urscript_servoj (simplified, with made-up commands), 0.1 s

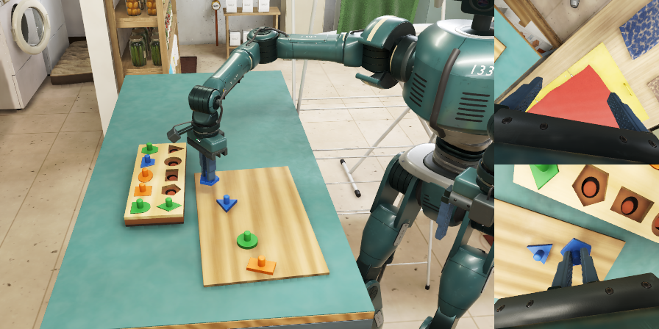R joints 84 64 -93 85 -92 82 25, 485 -411 69, 0 0 -100, -7 -100 1, 15. L joints 103 49 -89 94 -80 101 -134, 479 254 240, 0 0 -100, 0 100 0, 110. Torso joints 442. Base. Camera 1133 421 755, -58 -62 -53, -73 69 0
right: servoj([1.4748, 1.1182, -1.6307, 1.4860, -1.6036, 1.4271, 0.4434])
right: rq_move(221)
left: servoj([1.8040, 0.8632, -1.5457, 1.6465, -1.4014, 1.7591, -2.3382])
left: rq_move(0)
set_torso([0.442])
set_base([0.000, 0.000, 0.0000])

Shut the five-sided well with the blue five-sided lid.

right: servoj([1.4876, 1.0166, -1.6095, 1.2572, -1.5828, 1.4581, 0.2791])
right: rq_move(228)
set_base([0.000, 0.000, 0.0001])
